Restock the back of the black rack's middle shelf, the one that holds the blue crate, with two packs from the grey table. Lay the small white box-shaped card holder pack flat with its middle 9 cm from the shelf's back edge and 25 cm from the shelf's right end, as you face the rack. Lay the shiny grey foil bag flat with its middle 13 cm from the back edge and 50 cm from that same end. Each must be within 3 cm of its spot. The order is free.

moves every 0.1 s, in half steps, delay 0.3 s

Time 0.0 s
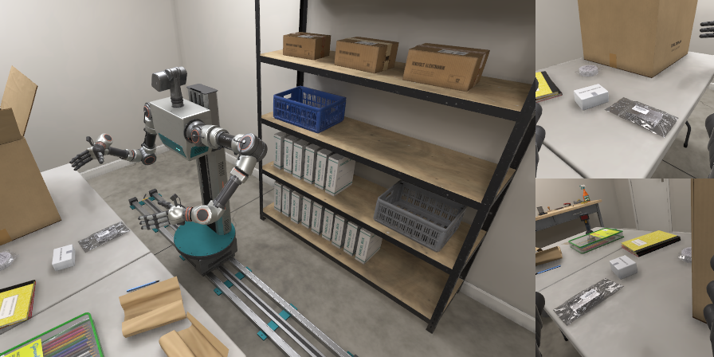C532 R265707620503507400401512498126t500425645i523574647m500574647r477574647e298756731 L384706513402507517517507598126t500576645i523426647m500426647r477426647e487654557

hold
B500500504
B500500515
B500500529
B500500543
B500500555
B500500564
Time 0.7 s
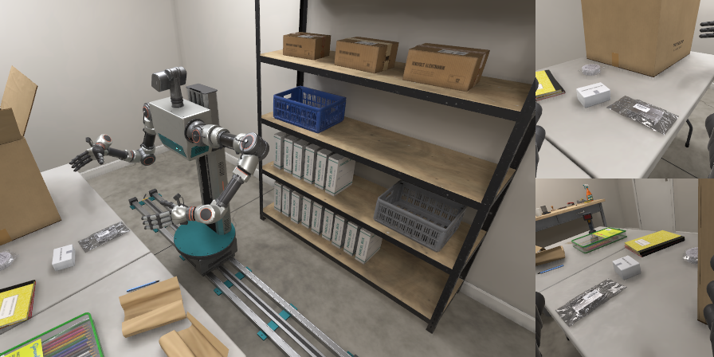C532 R267707616506507400401512495126t500425645i523574647m500574647r477574647e297756730 L388706513401507514514507599126t500576645i523426647m500426647r477426647e489654559

B500500569
B500500572
B500500571
B500500567
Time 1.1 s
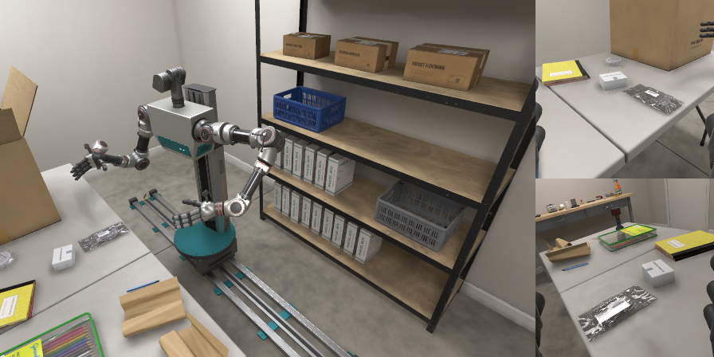C532 R280707596523507403403512477126t500425645i523574647m500574647r477574647e291756714 L418706515400507496497507600126t500576645i523426647m500426647r477426647e507654576

B500500560
B500500551
B500500539
B500500526
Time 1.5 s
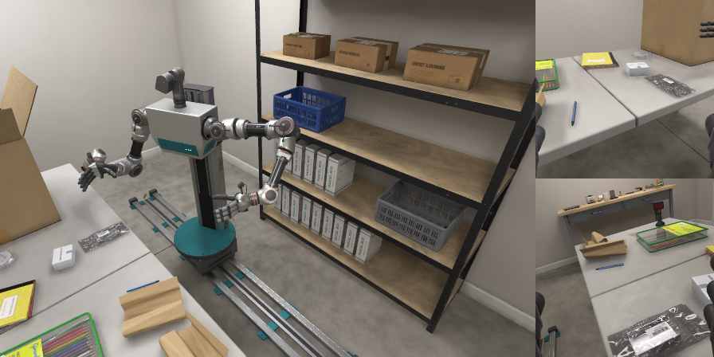C532 R301707574543507410410512458126t500425645i523574647m500574647r477574647e286756692 L452706525403507476476507597126t500576645i523426647m500426647r477426647e527654604

B500500511
hold
hold
hold
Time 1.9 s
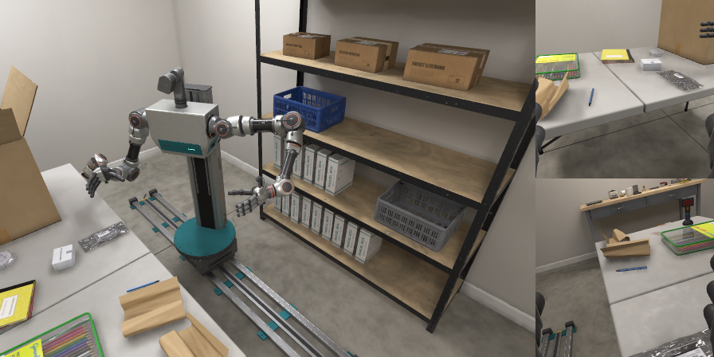C532 R313707566553507415415512448126t500425645i523574647m500574647r477574647e285756679 L469706533406507465466507594126t500576645i523426647m500426647r477426647e536654621

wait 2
Li500496498r500496498
Li500487494r500487494
Li500481490r500481490
Li500477486r500477486
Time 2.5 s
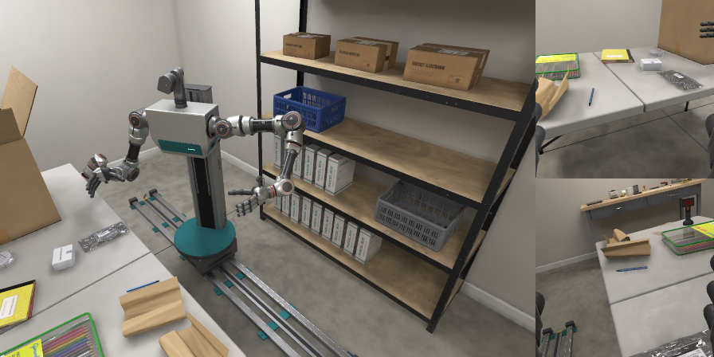C532 R312707566552507415415512449126t500425645i523574647m500574647r477574647e285756679 L468706532406507466466507594126t500576645i523426647m500426647r477426647e536654622

Li500482487r500482487
Li500490492r500490492
hold
Li500497497r500497497
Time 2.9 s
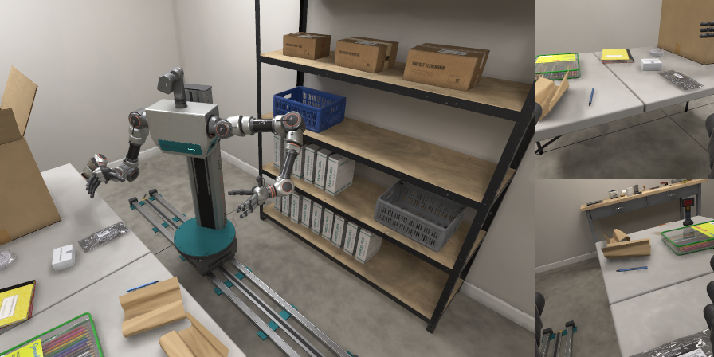C532 R312707566552507415415512449126t500425645i523574647m500574647r477574647e285756679 L468706532406507466466507594126t500576645i523408637m500426647r477408637e536654622

L496500500
R493500491502500502500 L468508501
R486498479504500504500 L434518504502502500500
R481498468507502505500t500504502i500498501m500498501r500498501 L410524505502504498500
R478500462507502507500t500501500i500499500m500499500r500499500 L400526506504504498500
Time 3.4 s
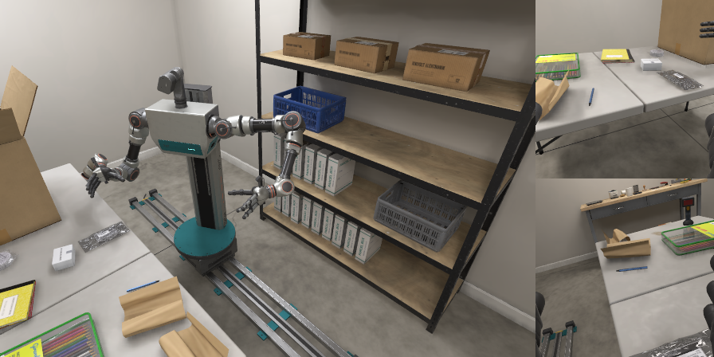C532 R312707566552507415415512449126t500425645i523574647m500574647r477574647e285756679 L468706532406507466466507594126t500576645i523400631m500426647r477400631e536654622

R476498460507502507500t500503501 L396526506
R474498458509502507500t500500499 L396528508502502498500
R474498458509502507500t500501500i500499500m500499500r500499500e478478456 L396528508502504498500
R474498458509502507500t500506502i500496501m500496501r500496501e482478456 L396526506504504498500
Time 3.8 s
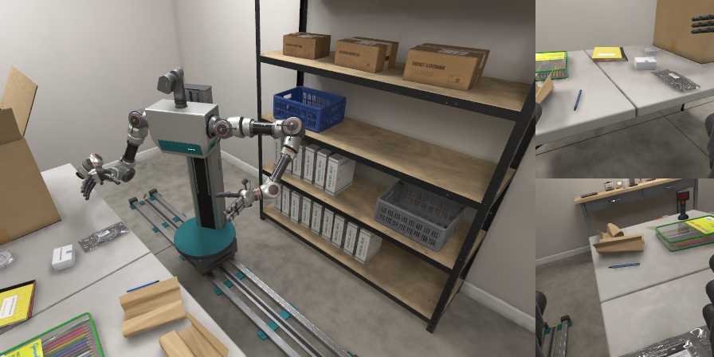C532 R308707560551512415414511450126t500426646i523573647m500573647r477573647e280753673 L450711534406508468468505595126t500576645i523400631m500426647r477400631e536663619

R474498456509502507500t500500499i500501500m500501500r500501500 L396526506
R474498456507502507500t500505502i500498501m500498501r500498501 L394528506504502498500
R474498458507502507500t500498498i500500499m500500499r500500499 L394528506504504498500
R474500458509502509500t500501500i500499500m500499500r500499500 L396526506
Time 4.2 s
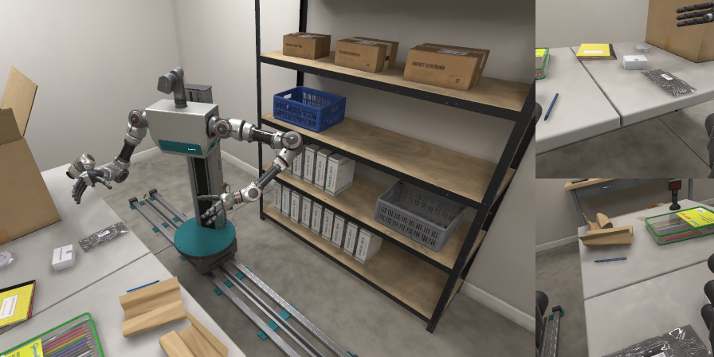C532 R303707550550520416413510451125t500428646i523571647m500571647r477571647e275748663 L427717536405510470471504596126t500576645i523400631m500426647r477400631e534681613

R474498458509502509500t500508502i500496501m500496501r500496501 L396526506504502498500
R474498458507502507500t500501499i500498499m500498499r500498499 L394526506506500495500
R474498458507502507500t500502500i500499500m500499500r500499500e492474461 L394524506505496491500
R474498458509502507500t500496498i500502499m500502499r500502499e494474458 L394522508505494491500i500498498m500501500r500498498
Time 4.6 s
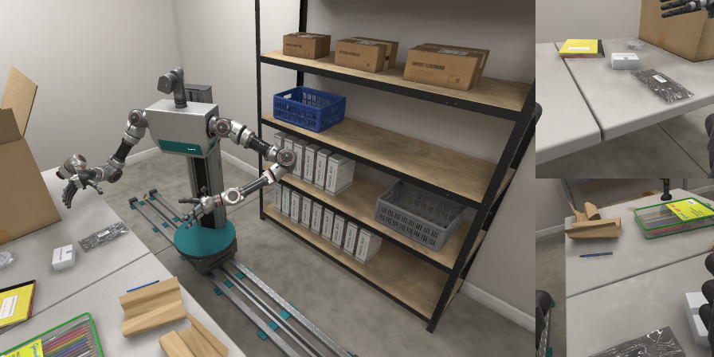C532 R297707541547528417412508453122t500430646i523570647m500570647r477570647e270742654 L404723538405512473473502596126t500576645i523400631m500426647r477400631e526700605

R474498458509502507500t500498500i500501500m500501500r500501500 L394518508507492489500t500499500i500497497r500497497
R474498458507502507500t500505501i500496501m500496501r500496501 L394516508509488487500i500498498m500501500r500498498
R474498458507504507500t500501499i500497499m500497499r500497499 L392514508508486483500i500496496r500496496
R474498458509504507500t500505501i500498501m500498501r500498501 L393514510510482481500t500499500i500497497m500501500r500497497
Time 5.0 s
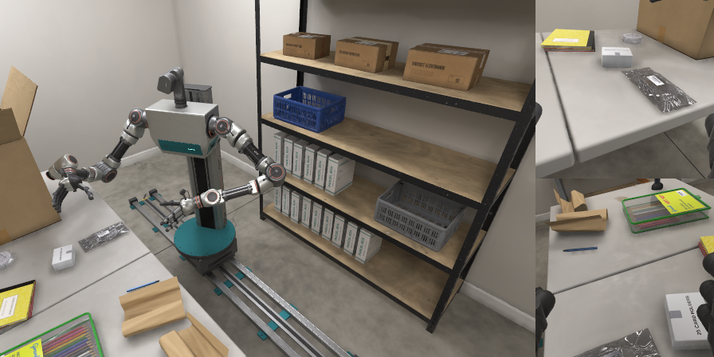C532 R291706532545536418412506454118t500433646i523569647m500569647r477569647e267736645 L381728540406517471471500596126t500576645i523400631m500426647r477400631e511715595

R476498458509502507500t500498498i500501499m500501499r500501499 L392512508510480481500t500497501i500498498m500506502r500498498e375544458
R474498456509502509500t500499500i500499500m500499500r500499500 L390510507512478479500t500499500i500497497m500501500r500497497e363532457
R476498458507502509500t500506501i500495500m500495500r500495500 L390508507512474477500t500497501i500497498m500504501r500497498e349522460
R476498460507502507500t500501499i500498499m500498499r500498499 L390508509512474475500t500500499m500499499e340512467
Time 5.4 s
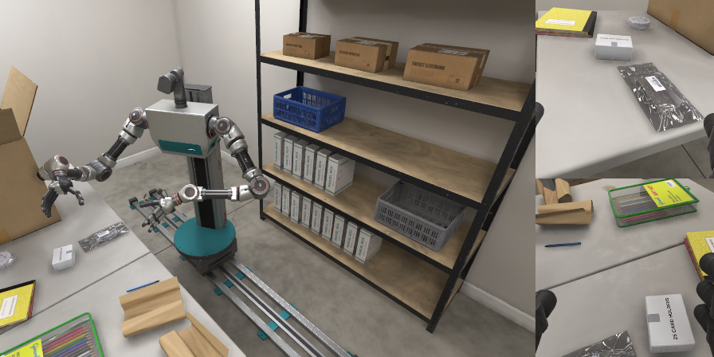C532 R285706523542543420411504455114t500434646i523566647m500566647r477566647e265729637 L357732542412530464461498592126t500574645i523400632m500427647r477400632e489728586

R479498466507502505500t500503500i500499500m500499500r500499500 L390508509512474475500t500498501m500503501e337500476
R481498470505502506500t500498499 L394508508512474475500t500500499i500498498m500499499r500498498e338488486
R484498477505502506500 L412506509510478479500t500498501i500500499m500503501r500500499e365480497
R488500485 L432504507509484485500t500494501i500505504m500509502r500505504e402480504
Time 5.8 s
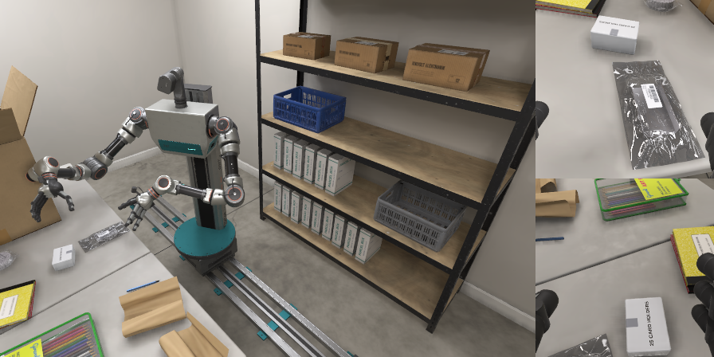C532 R279706514538550423410501456108t500437646i523563647m500563647r477563647e265720629 L333734544426547452445498584123t500572646i523399631m500431648r477399631e457733578

R493498493 L464502503505492491500t500500499i500499499m500498499r500499499
L488502501
Li500497498m500494498r500497498
hold
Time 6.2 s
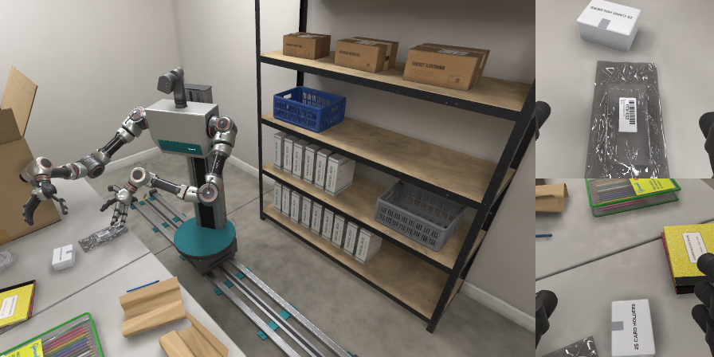C532 R276706508536554424410500457111t500435645i523564647m500564647r477564647e265715624 L314736546442560446433502574119t500570646i523399630m500434648r477399630e428729578

L498504498m500500499
L493526493505500493500
L487552485513500487500t500499500m500501500
L482566482517500484500e472492501
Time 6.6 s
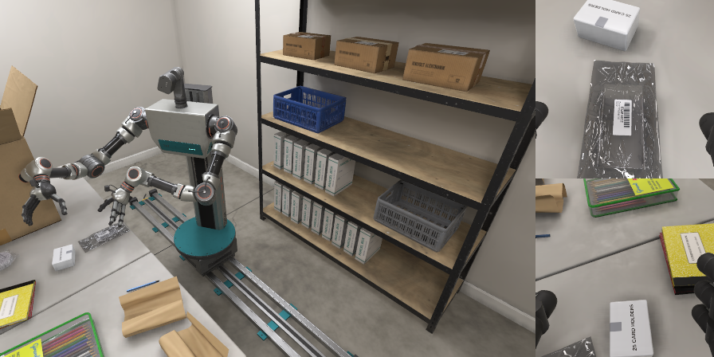C532 R276706508536554424410500457111t500435645i523564647m500564647r477564647e265715624 L313736546443562446432502573123t500571645i523397629m500431647r477397629e425729578

L482570482517500484500e470490501
L486564483513498489500e476496504
L489552489507500493500
L491544493
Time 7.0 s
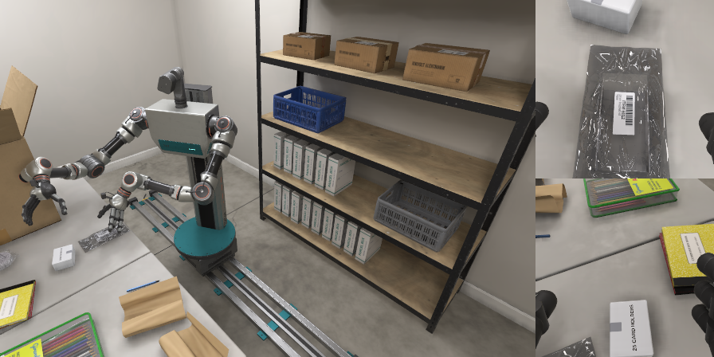C532 R276706508536554424410500457111t500435645i523564647m500564647r477564647e265715624 L310746543449570451432502573121t500570645i523397629m500431646r477397629e422728578

L494538497
L496524498
hold
hold
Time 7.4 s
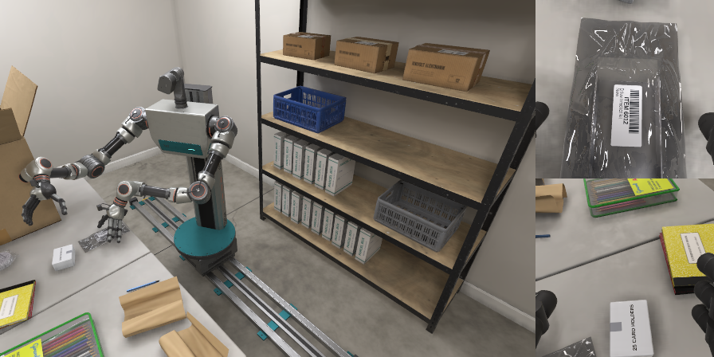C532 R276706508536554424410500457111t500435645i523564647m500564647r477564647e265715624 L308758540453576455432502573121t500570645i523397629m500431647r477397629e418728580

L500504500500498498500t500497500m500502500
Lt500492500m500508500
Lt500487500m500512500
Lt500487501m500512500
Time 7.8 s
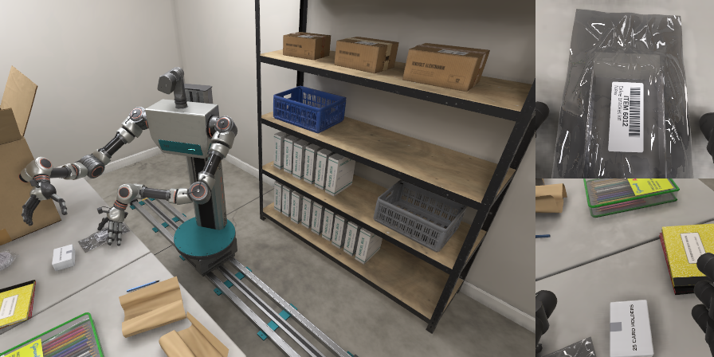C532 R276706508536554424410500457111t500435645i523564647m500564647r477564647e265715624 L307761540453576455432501574121t500570645i523397629m500432647r477397629e418729581

Lt500489501m500512500
Lt500491501m500512500
Lt500491501m500512499
Lt500490501m500512495
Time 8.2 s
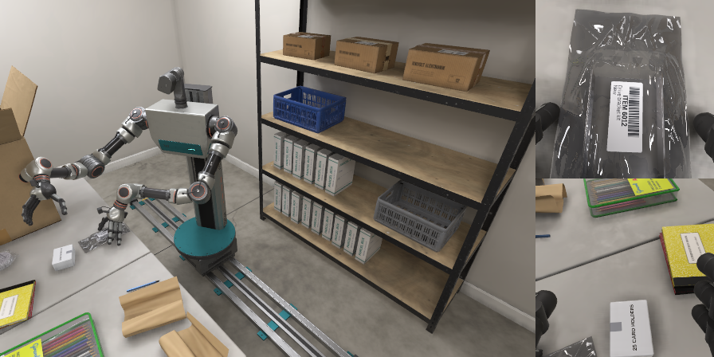C532 R276706508536554424410500457111t500435645i523564647m500564647r477564647e265715624 L307761540453576456432500573104t500564644i523397629m500442647r477397629e417729581

Lt500489500m500513490
Lt500488500m500511489
Lt500488500m500506493
Lt500487497m500505494
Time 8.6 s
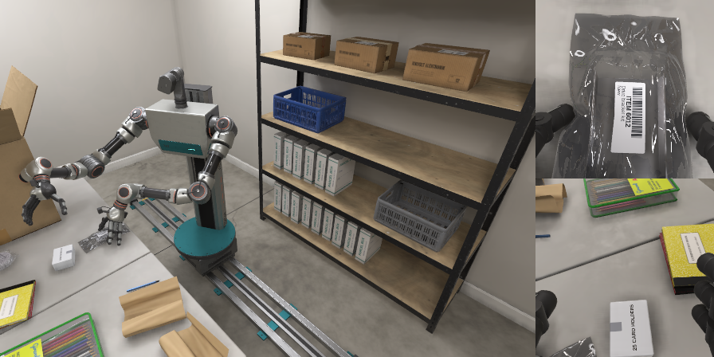C532 R276706508536554424410500457111t500435645i523564647m500564647r477564647e265715624 L307761540453576456432500573087t500559645i523397629m500455645r477397629e417729581

Lt500487494
Lt500487492
Lt500489492
Lt500492494
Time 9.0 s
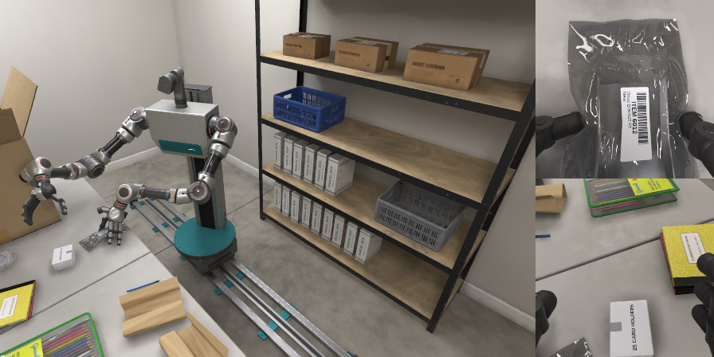C532 R276706508536554424410500457111t500435645i523564647m500564647r477564647e265715624 L307761540453576456432500573071t500552644i523397629m500463635r477397629e417729581

Lt500494495
Lt500495495
Lt500496498m500503500
Lt500498503i500501501m500507498r500501501
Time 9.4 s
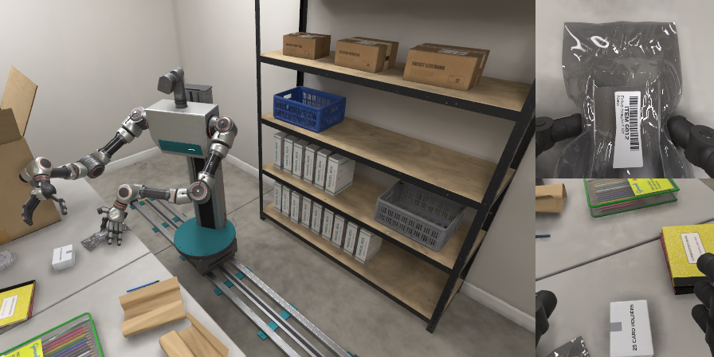C532 R276706508536554424410500457111t500435645i523564647m500564647r477564647e265715624 L308761540454576455432501573058t500540636i523397629m500464633r477397629e417729581

Lt500496502i500504504m500511496r500504504
Lt500494501i500508506m500512495r500508507
Lt500494498i500507506
Lt500495497i500506505m500506499r500507506
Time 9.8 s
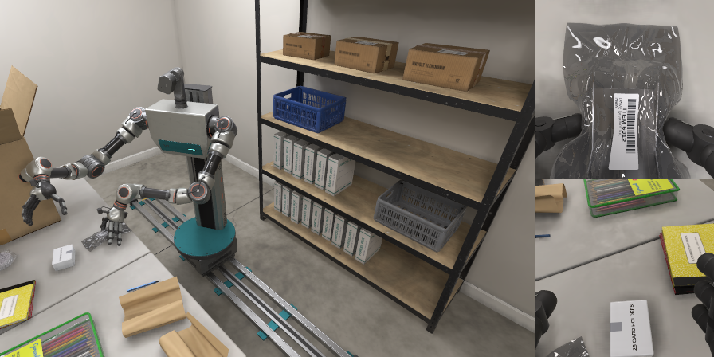C532 R276706508536554424410500457111t500435645i523564647m500564647r477564647e265715624 L308761540454576455432502573054t500537633i523397629m500465633r477397629e417729581

Lt500497497i500507505m500503500r500508507
Lt500499497i500503502m500501500r500507505
Li500499499m500501500r500504503
Lt500499498i500498498r500503502
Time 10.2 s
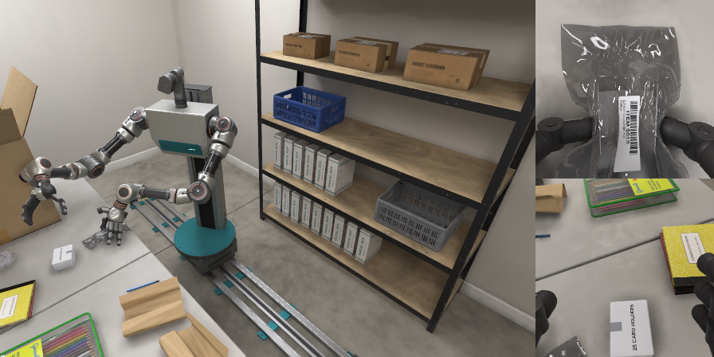C532 R276706508536554424410500457111t500435645i523564647m500564647r477564647e265715624 L308761540454576455432502573043t500534633i523404635m500473629r477401632e417729581

L498488500502502502500t500499499m500501500
L498464500502502504500i500498498r500503502
L510442499i500496497m500501500r500501500e514482481
L528428497500502502500t500500499i500495497m500501500r500498499e527478471
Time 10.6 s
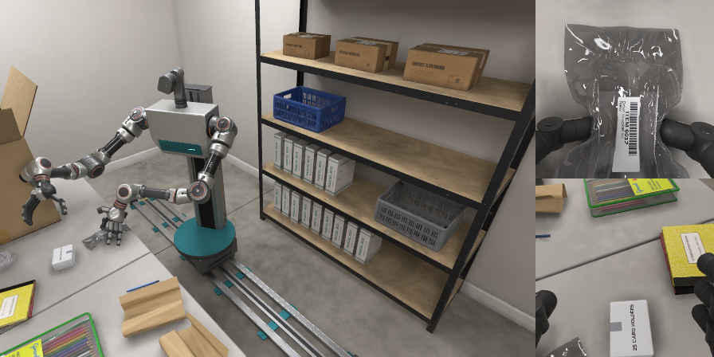C532 R276706508536554424410500457111t500435645i523564647m500564647r477564647e265715624 L308761540454576454432502573044t500534631i523407637m500472630r477402633e417729581

L542418494i500496497r500497498e533478471
L550414493500498500500i500497498r500497498e535478472
L558414494498496500500i500498498r500498498e538478474
L562416494496494502500r500497497e542480476
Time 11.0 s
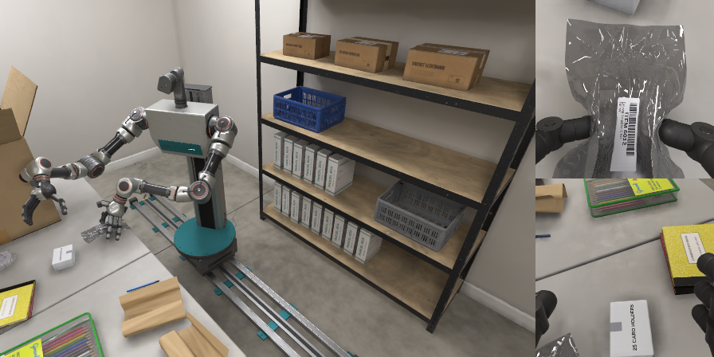C532 R276706508536554424410500457111t500435645i523564647m500564647r477564647e265715624 L310750540452576456433500574045t500534630i523404634m500472631r477404634e420726577

L566420494494492503500i500496497e542482478
L570424493492490503500e542484482
L572424493492490503500r500496496e542484482
L572424493492490503500e541482484
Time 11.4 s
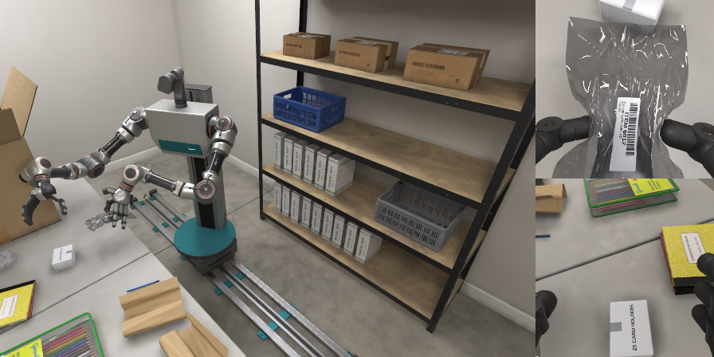C532 R276706508536554424410500457111t500435645i523564647m500564647r477564647e265715624 L323731538452574453431501572046t500535630i523402633m500472631r477403634e429722571

L572424493492488503500r500495496e539480484
L571424491490488503500e539478484
L571424491490488503500e537476484
L572424493492488503500e535474485
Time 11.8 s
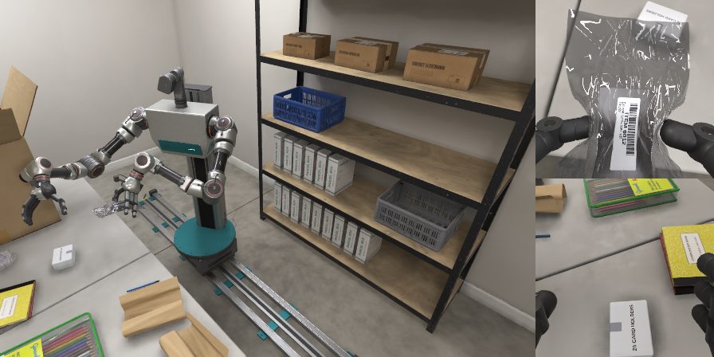C532 R276706508536554424410500457111t500435645i523564647m500564647r477564647e265715624 L338715536453570446426502567046t500535630i523399631m500472631r477403634e438718567

R498516500 L572426493492488503500e535470485
R498544500 L572426493492488503500
R498572500 L570424493492490505500
R500586498e518540516 L570424493490490505500
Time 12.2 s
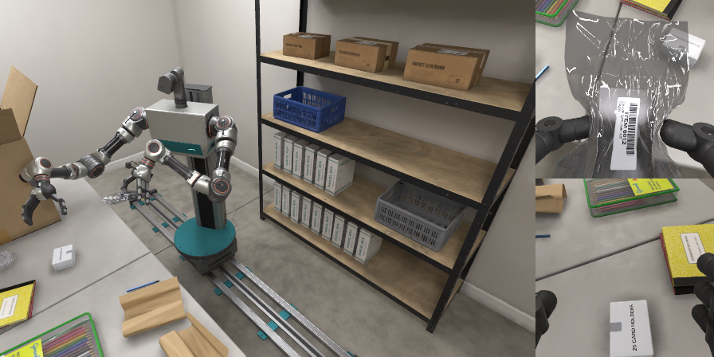C532 R276706508536554424410500457111t500435645i523564647m500564647r477564647e265715624 L354698534456564437420504560046t500535630i523399630m500472631r477399630e446713564

R500590500e520540516 L571426491490488503500
R500590500e518536516 L570426493492488503500
R500578500e515528515 L562434494492490503500
R500558500e513520509 L550450495494492503500
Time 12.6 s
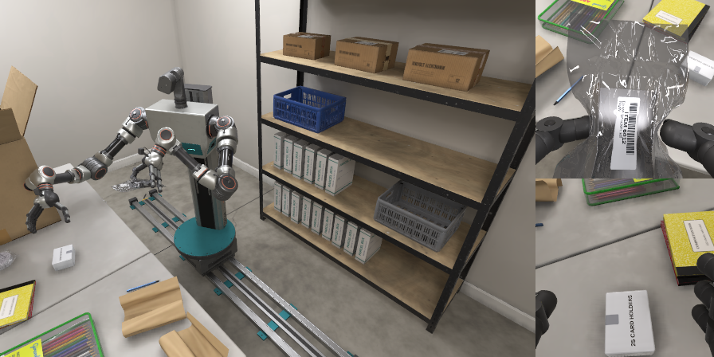C532 R275719508536554424410500457111t500435645i523564647m500564647r477564647e267721627 L370681532459558430416505554046t500535630i523399630m500472631r477398630e454707561

R500536500 L532468497
L512486499498498500500
L502496500
hold
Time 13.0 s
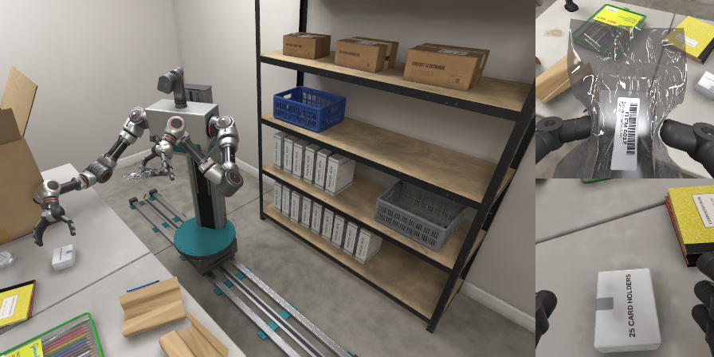C532 R275736508536554424410500457111t500435645i523564647m500564647r477564647e271727630 L384667531463553424412505547046t500535630i523399630m500472631r477398630e460700559

hold
R500500500
R500500500502500500500
hold
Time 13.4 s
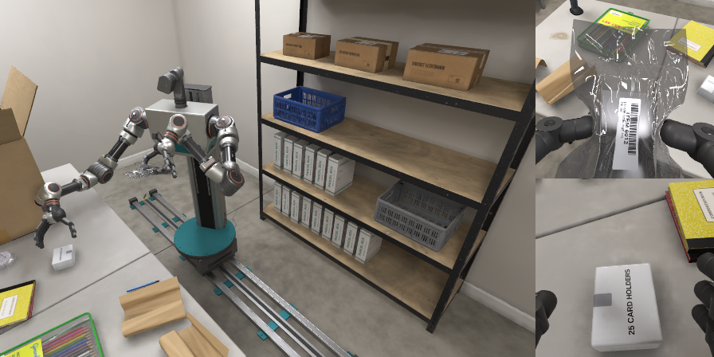C532 R275738508536554424410500457111t500435645i523564647m500564647r477564647e271728631 L385666530463553423411505546046t500535630i523399630m500472631r477398630e460699559

hold
R502524498500496500500t500504500i500497500m500497500r500497500
R503548492500492500500t500505500i500496500m500496500r500496500
R505552487500494500500
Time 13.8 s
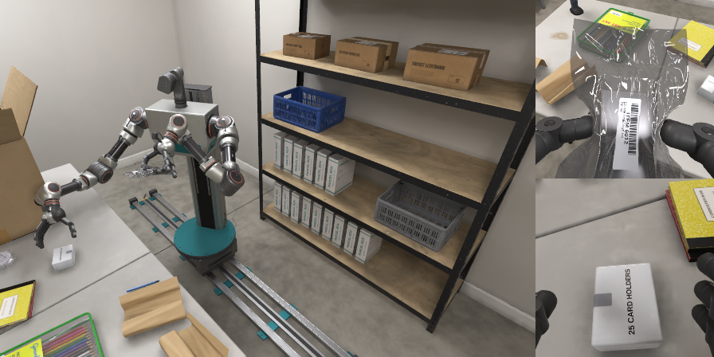C532 R275738508536555424410500457111t500435645i523564647m500564647r477564647e271728630 L385666530463553423411505546046t500535630i523399630m500472631r477398630e460699559

R507542487500496500500i500496500m500496500r500496500
R509538487t500502500i500496500m500496500r500496500
R509536485
R509534485t500499500i500501500m500501500r500501500
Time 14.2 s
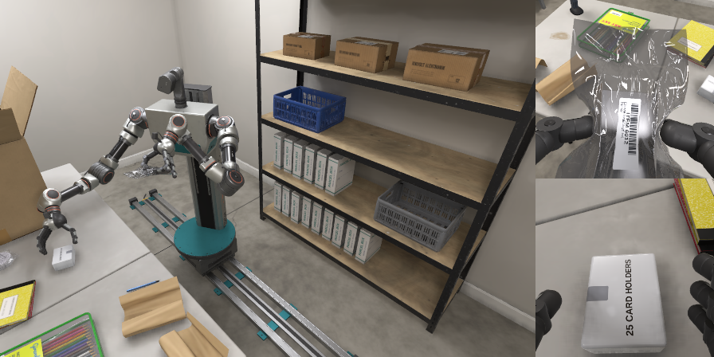C532 R276746506539555426412501453103t500439645i523560647m500560647r477560647e273728629 L385666530463553423411505546046t500535630i523399630m500472631r477398630e460699559

R507530487t500503500i500499500m500499500r500499500
R505518493t500500499i500501500m500501500r500501500
Rt500502500i500498500m500498500r500498500
R500500500i500499500m500499500r500499500
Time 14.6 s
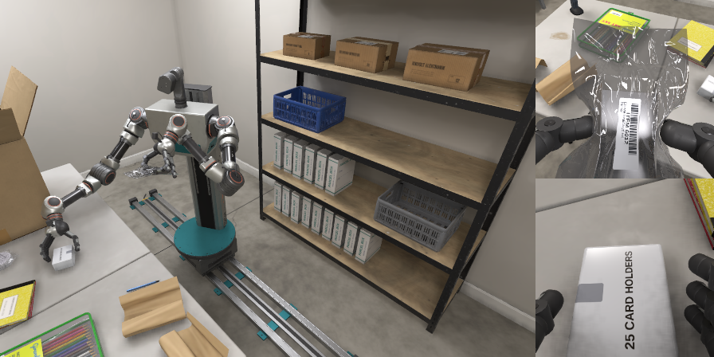C532 R278754503540555426412501453100t500440646i523558647m500558647r477558647e277728626 L385666530463553423411505546046t500535630i523399630m500472631r477398630e460699559

Rt500502500
Rt500499500i500501500m500501500r500501500
Rt500503500i500499500m500499500r500499500
Rt500499500i500500499m500500499r500500499
hold
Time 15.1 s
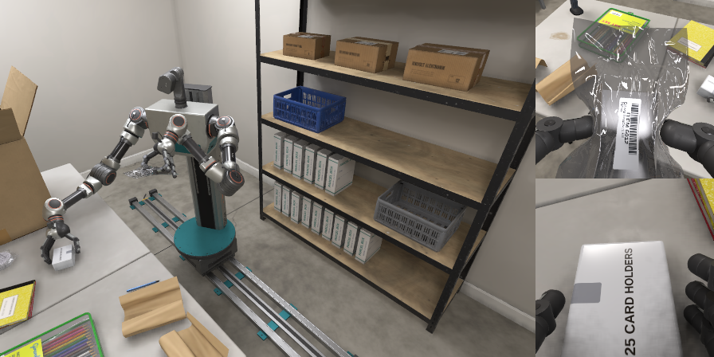C532 R278756502540555426412500453097t500442645i523557647m500557647r477557647e278728625 L385666530463553423411505546046t500535630i523399630m500472631r477398630e460699559

hold
hold
hold
Rm500500501r500500501
